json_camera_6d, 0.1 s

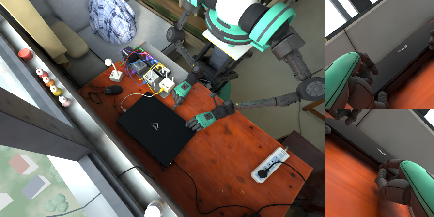R 88 -28 983, -31 69 65, -61 38 -69, 0, tips 33 78 95, 29 110 121, 5 40 64, -10 38 59, -22 37 55. L 145 96 883, -56 56 61, 72 -3 69, 23, tips 17 -20 106, 16 -73 108, 6 -44 74, -10 -40 66, -22 -39 60. Base. Camera 878, -3 -41 -91
{"right": {"position": [0.088, -0.028, 0.983], "rotation": [0.726, 0.615, -0.308, -0.614, 0.377, -0.693], "gripper": 0.000, "thumb": [0.033, 0.078, 0.095], "index": [0.029, 0.110, 0.121], "middle": [0.005, 0.040, 0.064], "ring": [-0.010, 0.038, 0.059], "little": [-0.022, 0.037, 0.055]}, "left": {"position": [0.145, 0.096, 0.883], "rotation": [-0.411, -0.826, 0.386, 0.719, -0.033, 0.694], "gripper": 0.023, "thumb": [0.017, -0.020, 0.106], "index": [0.016, -0.073, 0.108], "middle": [0.006, -0.044, 0.074], "ring": [-0.010, -0.040, 0.066], "little": [-0.022, -0.039, 0.060]}, "base": [0.000, 0.000, 0.000]}

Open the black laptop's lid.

{"right": {"position": [0.089, -0.025, 0.995], "rotation": [0.727, 0.622, -0.292, -0.622, 0.416, -0.663], "gripper": 0.000, "thumb": [0.033, 0.078, 0.095], "index": [0.026, 0.081, 0.126], "middle": [0.005, 0.040, 0.064], "ring": [-0.010, 0.038, 0.059], "little": [-0.021, 0.037, 0.054]}, "left": {"position": [0.143, 0.099, 0.883], "rotation": [-0.411, -0.826, 0.386, 0.719, -0.035, 0.694], "gripper": 0.023, "thumb": [0.017, -0.021, 0.106], "index": [0.016, -0.073, 0.108], "middle": [0.006, -0.044, 0.074], "ring": [-0.010, -0.040, 0.065], "little": [-0.021, -0.039, 0.059]}, "base": [0.000, 0.000, 0.000]}
